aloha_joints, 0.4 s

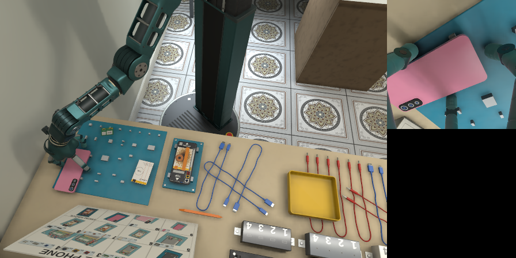R joints -6 41 49 -21 -55 -145, 653 28 16, 0 1 -100, -93 38 0, 99, tips 0 -58 152, 49 28 153, -52 30 152. Torso joints 650. Base. Camera 547 580 860, -31 -37 -88, -74 67 -1
[-0.105, 0.709, 0.851, -0.374, -0.956, -2.527, 0.67, 0.000, -0.058, 0.152, 0.049, 0.028, 0.153, -0.052, 0.030, 0.152, 0.650, 0.000, 0.000, 0.000]

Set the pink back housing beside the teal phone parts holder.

[-0.104, 0.700, 0.893, -0.364, -0.985, -2.541, 0.69, 0.000, -0.058, 0.152, 0.054, 0.030, 0.153, -0.050, 0.028, 0.152, 0.650, 0.000, 0.000, 0.001]
